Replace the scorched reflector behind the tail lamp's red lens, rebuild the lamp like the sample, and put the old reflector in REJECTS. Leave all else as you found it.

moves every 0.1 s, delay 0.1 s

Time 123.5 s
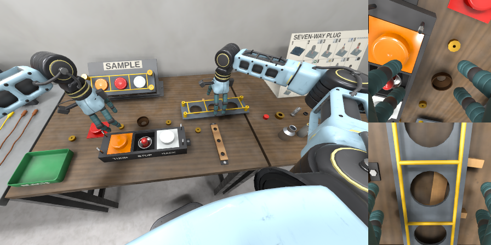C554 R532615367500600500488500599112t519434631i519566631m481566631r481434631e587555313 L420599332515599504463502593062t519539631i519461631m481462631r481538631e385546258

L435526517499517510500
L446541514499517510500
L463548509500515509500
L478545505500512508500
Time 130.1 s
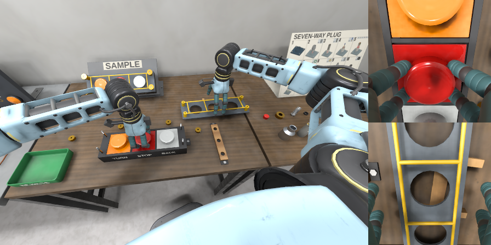C554 R531614367500600500488500599112t519434631i519566631m481566631r481434631e587554314 L454614317500600500491500600040t519528630i519472630m481471631r481529631e396548268

hold
R499510499 L499500499t499492498i501513497m501515496r501485496
R499520499 Lt500497499i500504499m500505499r500495499
R500525499 Lt500501500i500499500m500499500r500501500
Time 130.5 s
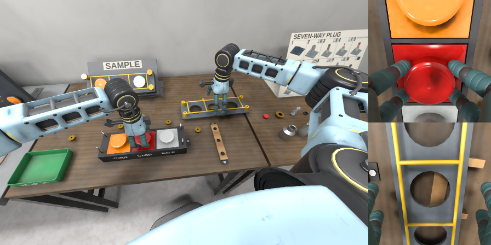C554 R531617367500600500488500599112t519434631i519566631m481566631r481434631e586555314 L454614317500600500491500600041t519528630i519471631m481470631r481529631e396548268

R500523499 L499499499t500503500i500497500m500497500r500503500e500497500
R500516499 L500493499t500505500i500496500m500495500r500505500e499494499
R499510498 L498484499500498500500t499496500i500507499m500508499r500492499e498490498
L488467503500490500500t499482496i500527493m500528493r500472493
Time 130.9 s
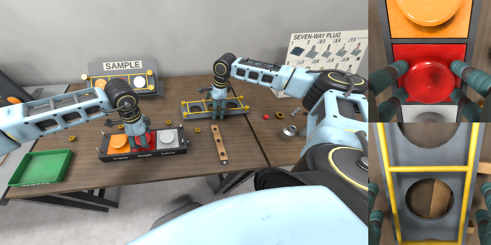C554 R531624367500600500488500599112t519434631i519566631m481566631r481434631e586557314 L454613317500600500490500600046t519531630i519469630m481468631r481532631e396547268

Rt500506500i500494500m500494500r500506500 L475455509500480500500t500470490i500542482m500543482r500457482
R500500499t500512500i500488500m500488500r500512500 L454460517500472500500t500474490i500537482m500538482r500463482
R500500499i500488500m500488500r500512500 L438474524500468500500t500511504i500484505m500484505r500516505
Rt500502501i500494502m500494502r500506502 L425488529500467500500i500476510
